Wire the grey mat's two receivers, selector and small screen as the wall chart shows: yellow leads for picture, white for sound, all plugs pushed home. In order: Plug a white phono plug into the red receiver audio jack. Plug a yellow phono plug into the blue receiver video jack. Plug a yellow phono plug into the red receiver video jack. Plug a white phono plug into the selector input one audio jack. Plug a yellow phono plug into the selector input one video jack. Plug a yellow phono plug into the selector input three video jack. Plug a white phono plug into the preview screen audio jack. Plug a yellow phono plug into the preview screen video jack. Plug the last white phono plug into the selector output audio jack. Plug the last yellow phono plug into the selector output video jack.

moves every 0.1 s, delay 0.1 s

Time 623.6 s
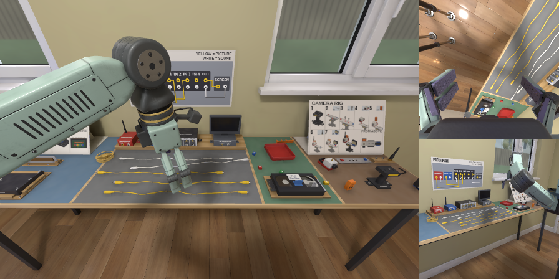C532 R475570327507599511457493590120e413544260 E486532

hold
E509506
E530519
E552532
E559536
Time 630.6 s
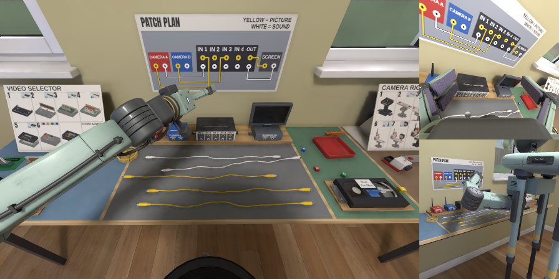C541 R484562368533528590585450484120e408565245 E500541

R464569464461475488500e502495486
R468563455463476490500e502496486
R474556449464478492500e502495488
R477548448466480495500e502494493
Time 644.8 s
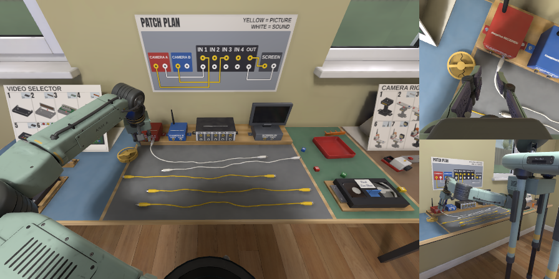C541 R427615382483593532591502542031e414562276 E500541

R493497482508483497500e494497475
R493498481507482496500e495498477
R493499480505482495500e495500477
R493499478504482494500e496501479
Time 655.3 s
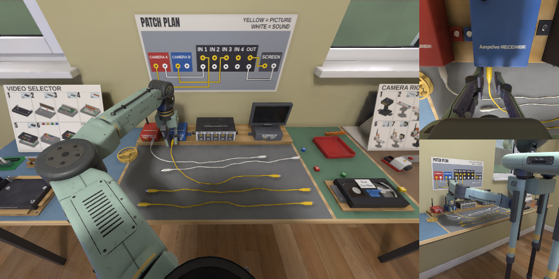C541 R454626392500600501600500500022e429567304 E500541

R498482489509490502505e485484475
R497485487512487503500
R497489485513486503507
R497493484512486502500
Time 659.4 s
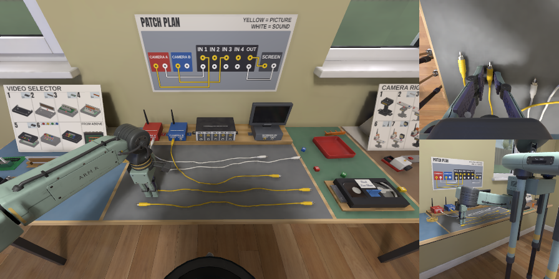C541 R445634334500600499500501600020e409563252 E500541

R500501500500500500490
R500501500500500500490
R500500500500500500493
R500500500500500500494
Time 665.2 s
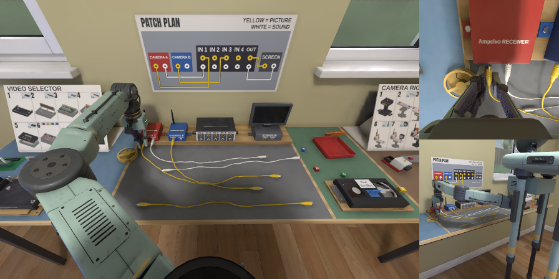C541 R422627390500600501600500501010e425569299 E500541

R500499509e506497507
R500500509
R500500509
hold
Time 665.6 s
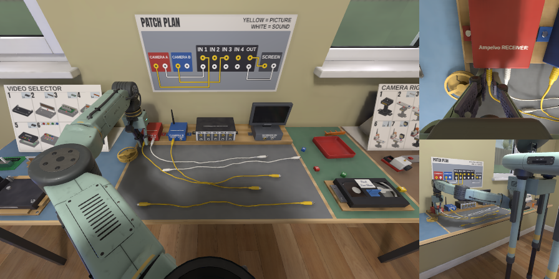C541 R422627393500600500600500500010e427568302 E500541

hold
R500500501
R500500499
R500500498
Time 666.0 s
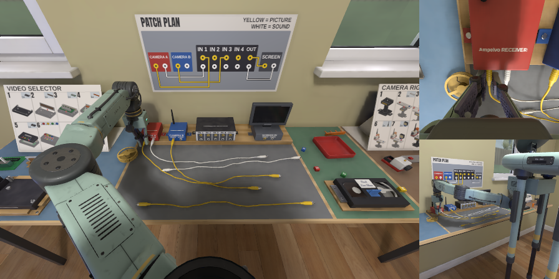C541 R422627393500600501600500501010e427568302 E500541

hold
hold
R501499499500500500511
hold
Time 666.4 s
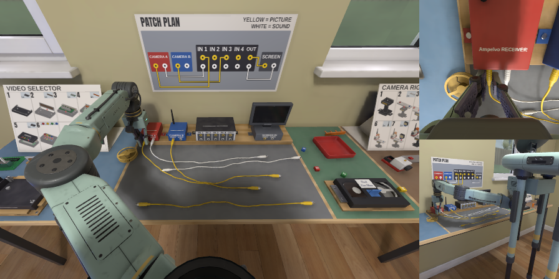C541 R422627392500600502600500501010e426568301 E500541

hold
R500500499
R500499499
R500493499
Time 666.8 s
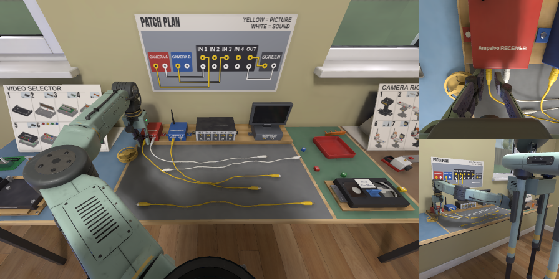C541 R422627392500600502600500501022e426568301 E500541

R502485498501501500503
R512481497505504502500
R524482496509508504504e487487476
R534485497512512505500e486487473
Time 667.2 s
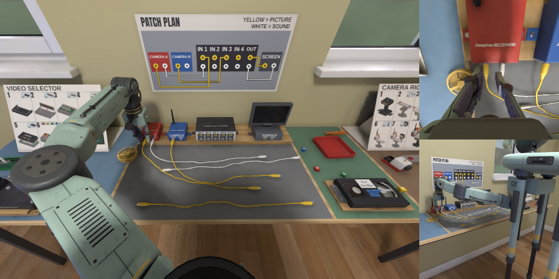C541 R425621391498600507600502497025e425566298 E500541

R538490497513514506500e488489476
R542493496512514506500e491492481
R546492496511515506504e495492487
R551493496510516505500e498493493
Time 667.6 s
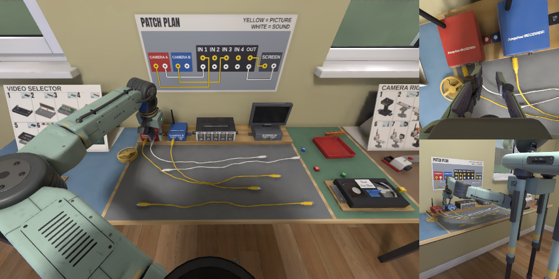C541 R441617390492596525597513479028e419561288 E500541

R555494496509516505500e501493498
R557495495507516505500e504494504
R557496495505516504500e507495510
R557497495504515503500e509495514
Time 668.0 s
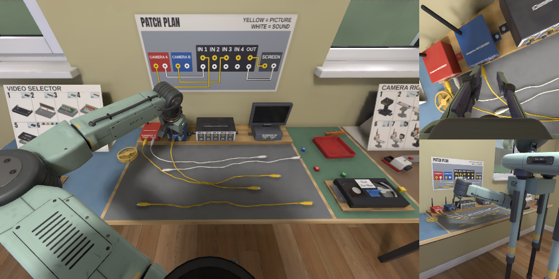C541 R464614388492592539588525460031e420557287 E500541

R557497495503514503503e511495517
R557499494501514502500e513498520
R557500494500514501500e515499522
R558501494499514501500e519497525
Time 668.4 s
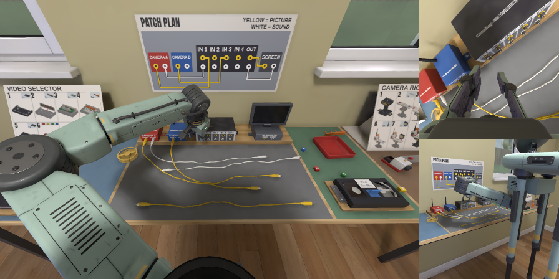C541 R488613385497590543577529444034e424556294 E500541

R557500494498514502500e523497528
R558502494496515502500e526498530
R557503494495515503500e530498531
R557504494493516503500e535498532
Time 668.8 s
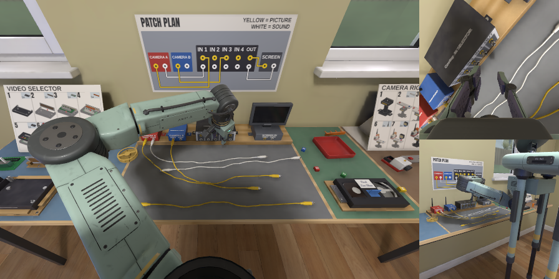C541 R509613383502591541565530430034e434555306 E500541

R555504494492516504500
R553505494490516505500
R549506494489516505500
R546506494488516504500e543505526
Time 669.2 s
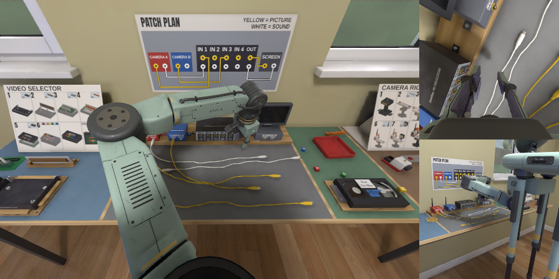C541 R534615380504596526542522412034e450555319 E500541

R541506495488514504500
R537506495488513504500
R531506496488512503500
R522504497491509502500
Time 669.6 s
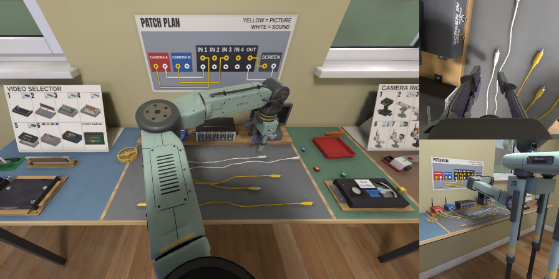C541 R551618378502600508522508403034e468558329 E500541

R515503498494506502500
hold
R502501500499501500500
hold
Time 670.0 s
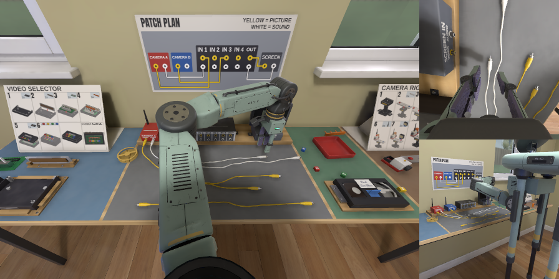C541 R556619377500600500515500401034e478561333 E500541

hold
hold
R500507500500502500493e500500500
R500516499500503500483
R500527499501505500500
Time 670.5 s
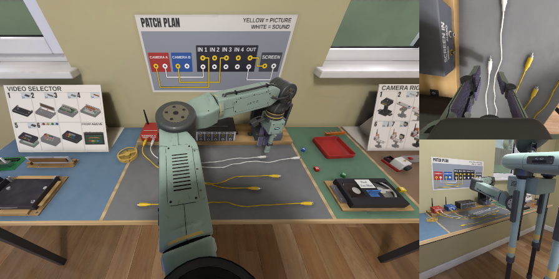C541 R556620377500600500514500401033e477561333 E500541

R500533499501505500500
R500528499
R500519499500501500500e500506501
R500509500500501500500
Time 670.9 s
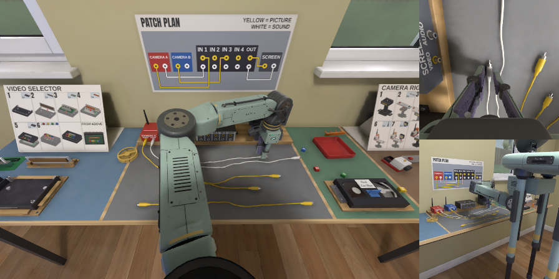C541 R556632376500600500508500400017e477567333 E500541

hold
hold
R500500500500500500482
hold
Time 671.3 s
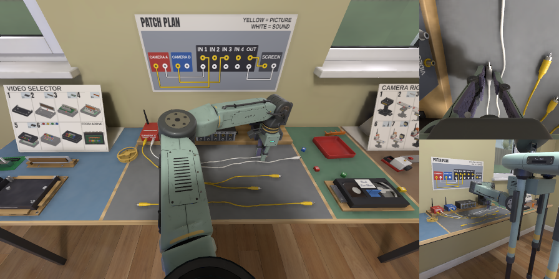C541 R556634377500600500507500400017e477567334 E500541

hold
hold
hold
hold
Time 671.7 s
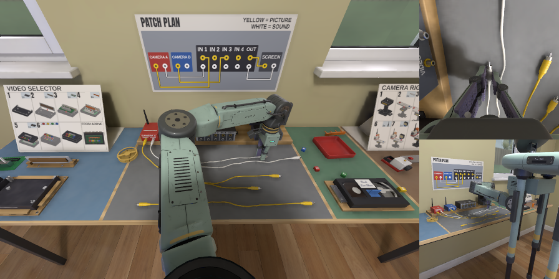C541 R556634377500600500507500400011e477567334 E500541

hold
hold
hold
hold
R500492500
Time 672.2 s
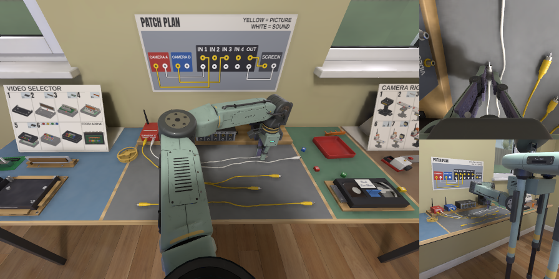C541 R556634377500600500507500400010e477567334 E500541

R498483500501499499500
R493477501506494498500
R487476502510490496500
R483479503512487494500
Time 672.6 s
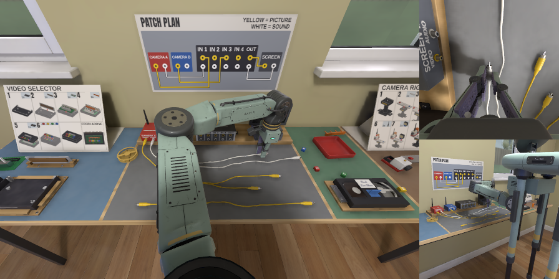C541 R556630377501600502508502400010e474564332 E500541

R480483503513486494500e467484484
R479486503512485494500e468485483
R477487504511485493500e469488482
R475488504509484492500
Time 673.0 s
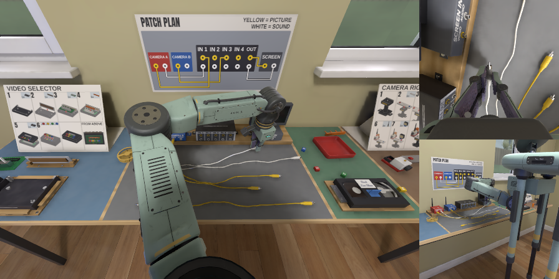C541 R547621378507597523531520407010e461558326 E500541

R472489504509483493500
R469489504508483493500
R466492505506482493500e473497480
R464494505503482493500e473498479
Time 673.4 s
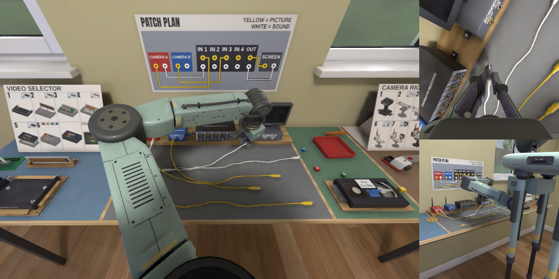C541 R536616380509592538554527420010e448556318 E500541

R462496505502481494500e476499480
R460499505500480494500e478501481
R460502504498480495500e481502483
R461503504496481495500e485503486
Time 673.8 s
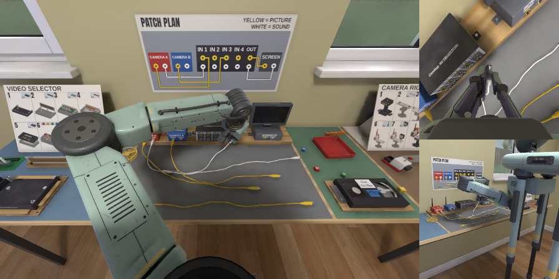C541 R520614382507590543576523439010e438555310 E500541

R463504504494481495500e488503488
R467506503492482496500
R470507502490483496500
R473508502489483496500
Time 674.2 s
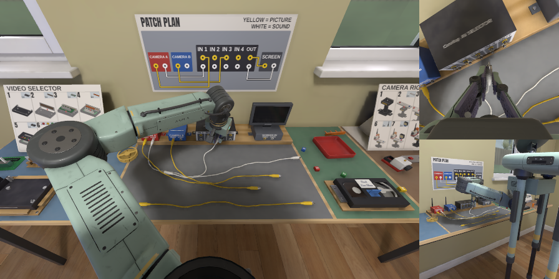C541 R505616383503593537591513461010e432557305 E500541

R475508502488484497500
R478510502487484498500
R481510501486486498500e507502509
R482511502486486499500
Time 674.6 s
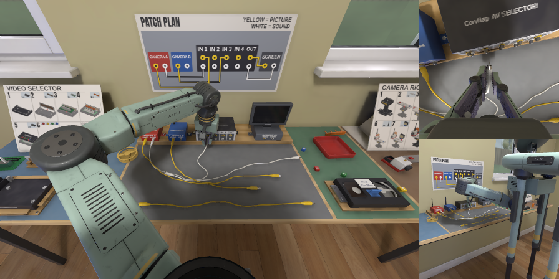C541 R495619384501598521598503482010e432559306 E500541

R484512503487487500500
R490515505490491500500
R495515507495495500500
R498509506
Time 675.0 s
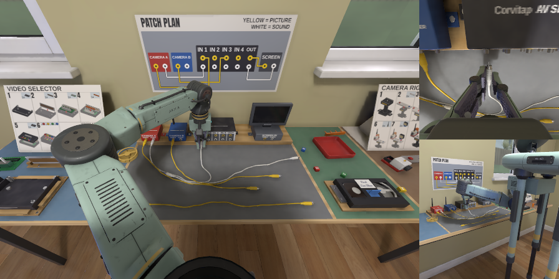C541 R488625385500600503600500499010e436562310 E500541

R499503503500500500500
hold
hold
hold
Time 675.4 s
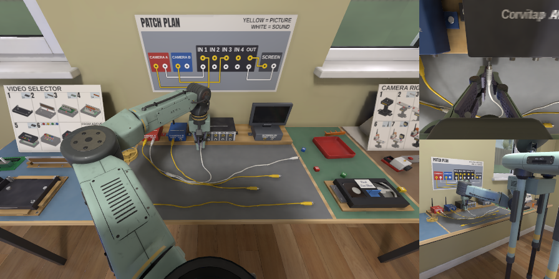C541 R488627387500600501600500500010e437564312 E500541

R500500504
R499501508
R499501509
R499500508
R500500506
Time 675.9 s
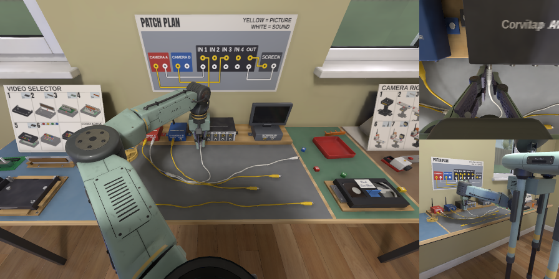C541 R487627389500600501600500500010e438565313 E500541

R500501504
hold
hold
R500500504
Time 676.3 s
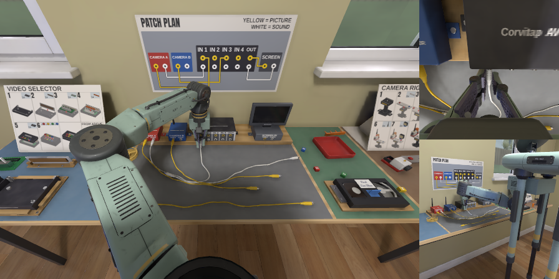C541 R487627391500600501600500500010e439565314 E500541

R500500507
R500500509e506499505
R500501510501499500500e506497504
R500501510
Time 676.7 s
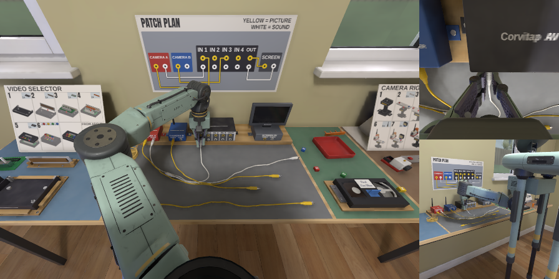C541 R487627392500600500600500500010e440565315 E500541

hold
hold
R500501502
R500501498
hold
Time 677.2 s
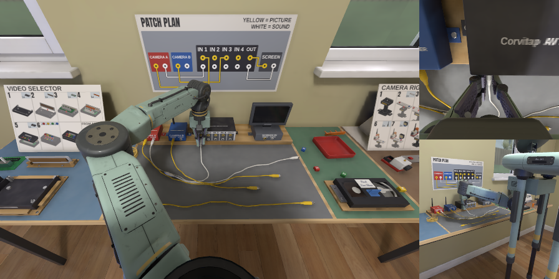C541 R487627393500600500600500501010e441564316 E500541

R500500498
hold
hold
R500500498499500500511
hold
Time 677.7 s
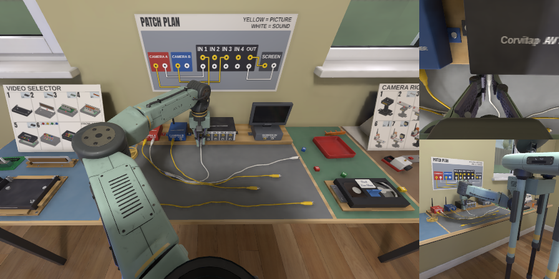C541 R487627392500600502600500501010e440564315 E500541

R500500499
hold
hold
hold
R500496499
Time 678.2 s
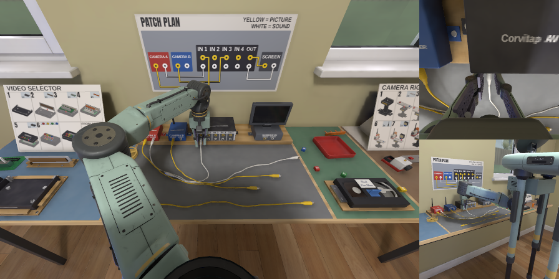C541 R487627392500600501600500501021e440564315 E500541

R500488498501501500500
R503482495504504500503
R507480490509508501500
R511483487512512501505
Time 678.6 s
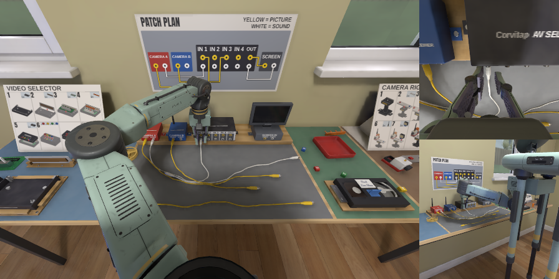C541 R488623391500600503600500498022e439562313 E500541

R514487485513514501500e484488480
R516491485513515502500
R517492483513516503500
R518493482511516503504
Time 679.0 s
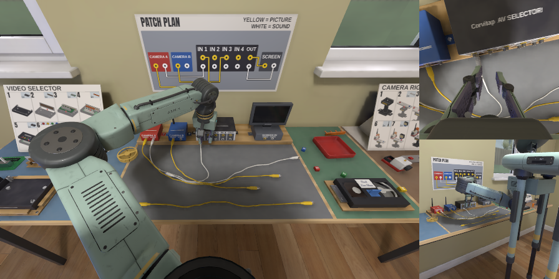C541 R494617384500597524597506477027e432557305 E500541

R520493480510517504500
R522494478509518505500
R523495476507518505500e496492492
R525497474505519505500e498492494
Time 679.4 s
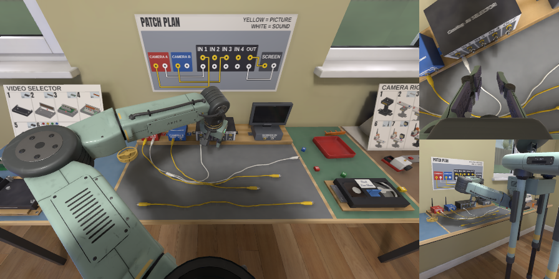C541 R503614376502593538588517456031e429555300 E500541

R527498472504519505500e501493498
R528499471502520505500e503495501
R529499470500520505500e506494504
R528501470497519506500
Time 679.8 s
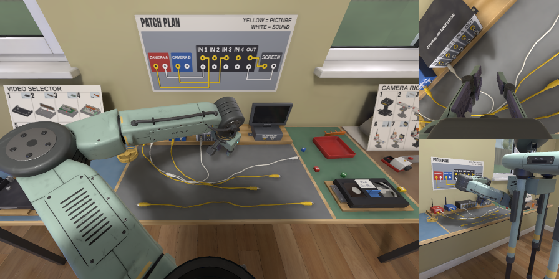C541 R514613364506591542571525434031e429552299 E500541

R527502472496519507500
R525504474494519507500
R522505476493518506500
R520505478492517506500
